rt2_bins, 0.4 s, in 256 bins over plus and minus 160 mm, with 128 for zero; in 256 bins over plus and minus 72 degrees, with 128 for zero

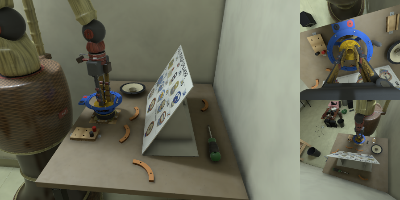R 394 33 85, 0 1 -100, -1 100 1, 28. Camera 828 -681 539, -26 83 -49, 95 30 -1

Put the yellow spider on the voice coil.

0 128 127 119 128 128 128 204
